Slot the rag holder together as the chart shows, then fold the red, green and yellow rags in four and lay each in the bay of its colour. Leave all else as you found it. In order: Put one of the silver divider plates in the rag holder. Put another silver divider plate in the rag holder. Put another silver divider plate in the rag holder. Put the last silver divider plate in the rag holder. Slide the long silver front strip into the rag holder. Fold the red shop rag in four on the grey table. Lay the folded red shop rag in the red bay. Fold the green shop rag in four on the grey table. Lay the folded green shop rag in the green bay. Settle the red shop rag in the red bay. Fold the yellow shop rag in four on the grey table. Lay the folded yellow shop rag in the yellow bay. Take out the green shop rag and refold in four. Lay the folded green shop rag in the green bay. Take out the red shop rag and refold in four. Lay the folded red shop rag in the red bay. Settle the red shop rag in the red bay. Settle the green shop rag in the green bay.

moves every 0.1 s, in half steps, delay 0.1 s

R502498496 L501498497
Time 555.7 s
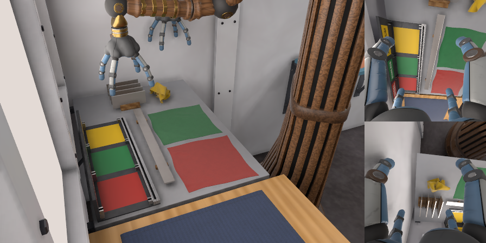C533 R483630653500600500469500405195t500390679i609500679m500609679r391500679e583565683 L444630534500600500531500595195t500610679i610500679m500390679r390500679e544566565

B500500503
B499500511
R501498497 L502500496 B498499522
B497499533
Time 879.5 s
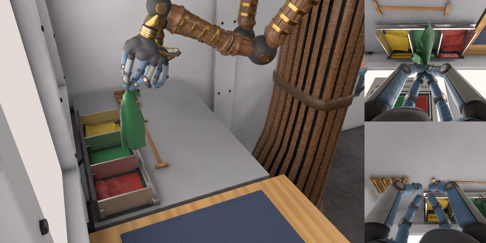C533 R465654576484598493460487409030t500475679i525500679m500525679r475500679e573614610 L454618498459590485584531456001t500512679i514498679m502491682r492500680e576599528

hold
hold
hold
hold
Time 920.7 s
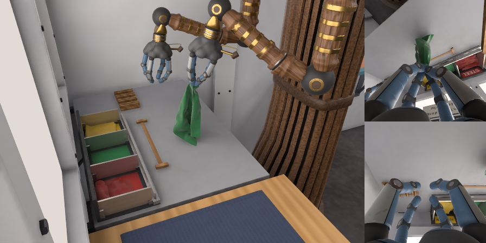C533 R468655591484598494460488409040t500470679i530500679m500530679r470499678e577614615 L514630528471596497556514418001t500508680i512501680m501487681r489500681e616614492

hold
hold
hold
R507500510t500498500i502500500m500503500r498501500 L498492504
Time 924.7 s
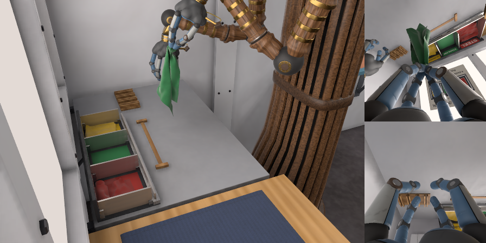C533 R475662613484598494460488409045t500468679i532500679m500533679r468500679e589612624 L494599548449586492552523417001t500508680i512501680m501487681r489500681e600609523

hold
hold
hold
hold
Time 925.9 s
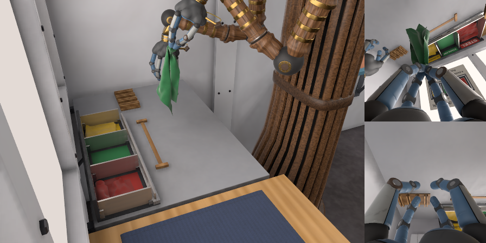C533 R475662613484598494460488409045t500468679i532500679m500533679r468500679e589612624 L494599548449586492552523417001t500508680i512501680m501487681r489500681e600609523

hold
hold
hold
hold
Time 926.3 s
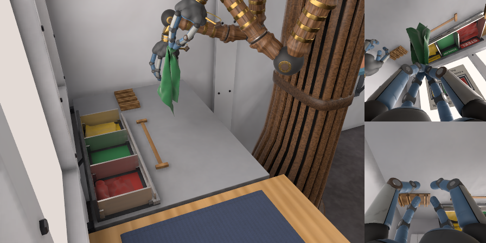C533 R475662613484598494460488409045t500468679i532500679m500533679r468500679e589612624 L494599548450586492552523417001t500508680i512501680m501487681r489500681e600609523

hold
hold
hold
hold
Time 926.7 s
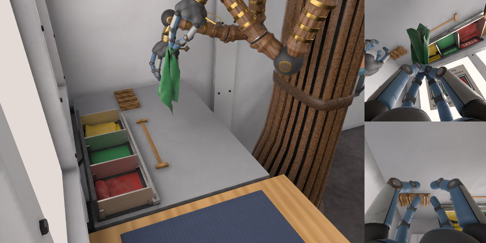C533 R475662613484598494460488409045t500468679i532500679m500533679r468500679e589612624 L494599548450586492552523417001t500508680i512501680m501487681r489500681e600609523

hold
hold
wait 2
L503510493502500499500
L503526486503500498500
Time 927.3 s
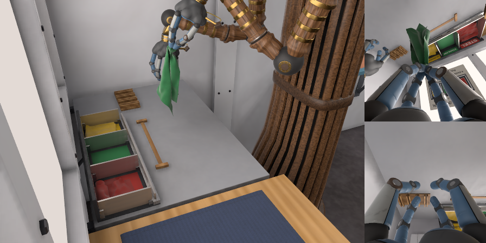C533 R475662613484598494460488409045t500468679i532500679m500533679r468500679e589612624 L494599548450586492552523417001t500508680i512501680m501487681r489500681e600609522

L504548473505500494500
L506566462508502490500
L510580447509502489500
L516584435509502489500
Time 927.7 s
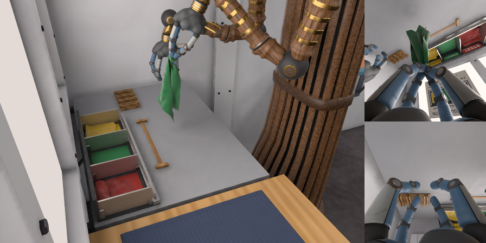C533 R475662613484598493460487409045t500468679i532500679m500533679r468500679e589612624 L494611541455589496552523418001t500508680i512501680m501487681r489500681e605612511

L521580428507502488500
L524576425505502489500
R503500501 L526576424505500489500
L525576423505500489500
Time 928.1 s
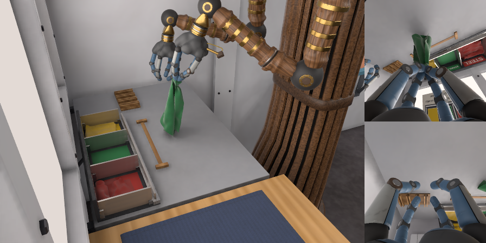C533 R475662613484598494460488409045t500468679i532500679m500533679r468500679e589612624 L499629526462593500554522419001t500508680i512501680m501487681r489500681e614614495

L523576424503502491500
L523576424503502491500e535496442
L525576423505500489500e533494446
L523574424505500489500e530494455
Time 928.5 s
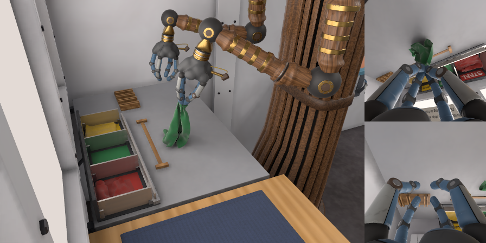C533 R475662613484598493460487409045t500468679i532500679m500533679r468500679e589612624 L504647510470595503555520419001t500508680i512501680m501487681r489500681e622613483

L523576424503500491500e530494465
L526576424503502491500
L527576426503502491500
L524576425503500491500
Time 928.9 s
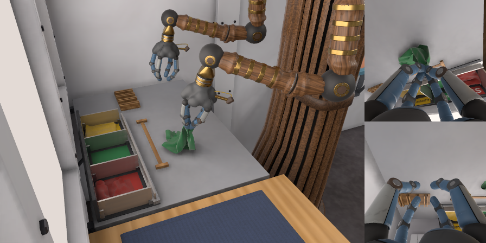C533 R475662613484598494460488409045t500468679i532500679m500533679r468500679e589612624 L509664493478597506556518419001t500508680i512501680m501487681r489500681e628612476

L522576427501500487500
L524576428498500487500
L522570437497500488500e492500498
L520562445495500489500
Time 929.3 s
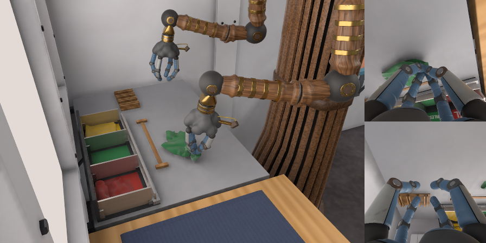C533 R475662613484598494460488409045t500468679i532500679m500533679r468500679e589612624 L515681477487599507557513419001t500508680i512501680m501487681r488500681e628611476

L515544461495500493500
L510526476497500495500
L507510488
hold
